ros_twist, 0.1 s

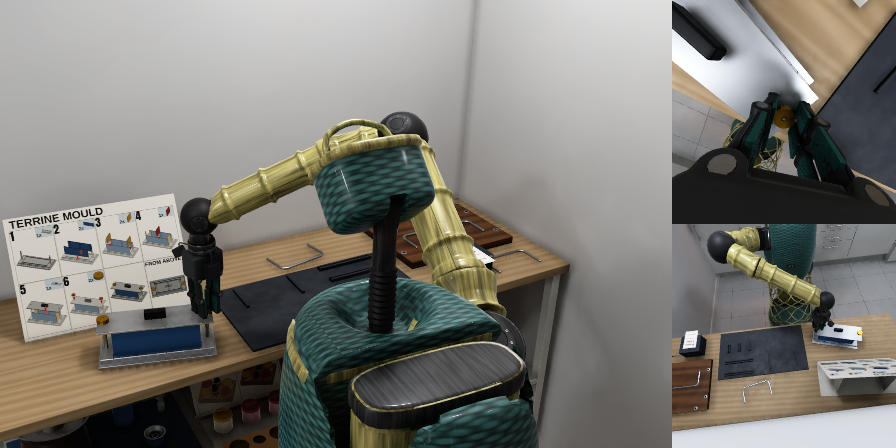R 669 134 109, 0 0 -100, 31 -95 0, 24. Base. Camera -885 509 1073, 82 -38 -43, -41 -91 1

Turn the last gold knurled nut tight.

twist: {linear: {x: 0.000, y: 0.000, z: 0.000}, angular: {x: 0.00, y: 0.01, z: -0.56}}
gripper: {position: 0.000}
cmd_vel: {linear: {x: 0.000, y: 0.000}, angular: {z: 0.00}}
